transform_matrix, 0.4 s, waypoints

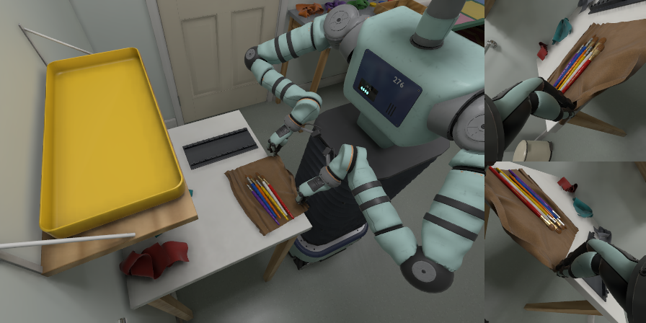R 320 -113 20, 2 0 -100, 100 0 2, 0, tips 11 37 105, 18 42 105, 3 39 105. L 333 89 21, 2 0 -100, -100 0 -2, 0, tips 10 -32 105, 18 -38 104, 6 -42 107. Base. Camera 673 336 709, -26 -53 -80, -91 40 3
right matrix: 0.000 1.000 0.021 0.320 1.000 0.000 -0.004 -0.113 -0.004 0.021 -1.000 0.020; gripper: 0.000; thumb: 0.011 0.037 0.105; index: 0.018 0.042 0.105; middle: 0.003 0.039 0.105
left matrix: 0.003 -1.000 0.023 0.333 -1.000 -0.003 0.003 0.089 -0.003 -0.023 -1.000 0.021; gripper: 0.000; thumb: 0.010 -0.032 0.105; index: 0.018 -0.038 0.104; middle: 0.006 -0.042 0.107
base: 0.000 0.000 0.000

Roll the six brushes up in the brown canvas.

right matrix: -0.001 1.000 -0.030 0.317 1.000 0.001 -0.006 -0.114 -0.006 -0.030 -1.000 0.019; gripper: 0.028; thumb: 0.013 0.019 0.104; index: 0.017 0.060 0.105; middle: 0.003 0.058 0.105
left matrix: 0.003 -1.000 -0.030 0.328 -1.000 -0.003 0.000 0.089 0.000 0.030 -1.000 0.019; gripper: 0.028; thumb: 0.013 -0.019 0.104; index: 0.018 -0.060 0.105; middle: 0.003 -0.059 0.105
